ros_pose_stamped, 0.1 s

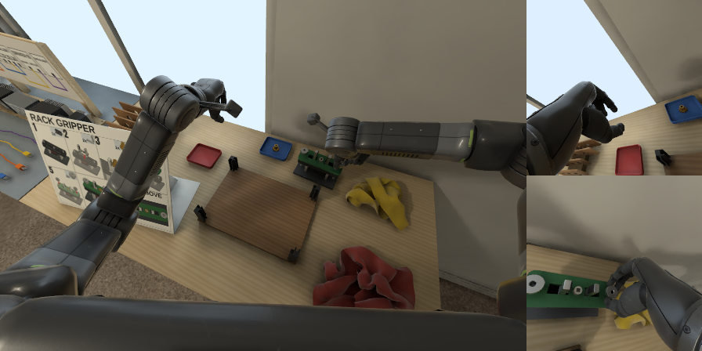R 479 -232 99, 0 0 -100, 65 -76 0, 18, tips 16 30 124, 24 63 126, 6 63 125, -10 40 59, -21 40 54. L 521 130 257, 35 -7 -93, -93 11 -36, 13, tips 15 -27 124, 15 -66 125, 6 -44 74, -10 -40 66, -21 -39 60. Base. Head 2 55. Camera 69 2 622, 56 2 -83, 4 -100 0
right_pose: {position: {x: 0.4792, y: -0.2316, z: 0.0993}, orientation: {x: 0.938, y: 0.346, z: -0.002, w: 0.000}}
right_gripper: {position: 0.0183}
right_thumb: {thumb_x: 0.0157, thumb_y: 0.0296, thumb_z: 0.1244}
right_index: {index_x: 0.0243, index_y: 0.0633, index_z: 0.1256}
right_middle: {middle_x: 0.0065, middle_y: 0.0627, middle_z: 0.1247}
right_ring: {ring_x: -0.0100, ring_y: 0.0400, ring_z: 0.0591}
right_little: {little_x: -0.0211, little_y: 0.0400, little_z: 0.0538}
left_pose: {position: {x: 0.5215, y: 0.1299, z: 0.2571}, orientation: {x: -0.651, y: 0.737, z: -0.144, w: 0.112}}
left_gripper: {position: 0.0132}
left_thumb: {thumb_x: 0.0146, thumb_y: -0.0267, thumb_z: 0.1245}
left_index: {index_x: 0.0150, index_y: -0.0661, index_z: 0.1252}
left_middle: {middle_x: 0.0062, middle_y: -0.0438, middle_z: 0.0742}
left_ring: {ring_x: -0.0099, ring_y: -0.0402, ring_z: 0.0659}
left_little: {little_x: -0.0213, little_y: -0.0389, little_z: 0.0597}
base: {forward: 0.0000, left: 0.0000, turn_left: 0.000}
head: {pan: 0.036, tilt: 0.961}

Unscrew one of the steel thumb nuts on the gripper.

right_pose: {position: {x: 0.4795, y: -0.2322, z: 0.0999}, orientation: {x: 0.827, y: 0.563, z: -0.002, w: 0.001}}
right_gripper: {position: 0.0035}
right_thumb: {thumb_x: 0.0168, thumb_y: 0.0411, thumb_z: 0.1213}
right_index: {index_x: 0.0227, index_y: 0.0558, index_z: 0.1236}
right_middle: {middle_x: 0.0065, middle_y: 0.0598, middle_z: 0.1237}
right_ring: {ring_x: -0.0100, ring_y: 0.0410, ring_z: 0.0572}
right_little: {little_x: -0.0210, little_y: 0.0405, little_z: 0.0518}
left_pose: {position: {x: 0.5218, y: 0.1297, z: 0.2572}, orientation: {x: -0.651, y: 0.736, z: -0.144, w: 0.112}}
left_index: {index_x: 0.0146, index_y: -0.0666, index_z: 0.1252}
left_middle: {middle_x: 0.0060, middle_y: -0.0439, middle_z: 0.0733}
left_little: {little_x: -0.0210, little_y: -0.0389, little_z: 0.0598}
base: {forward: 0.0001, left: 0.0000, turn_left: 0.000}
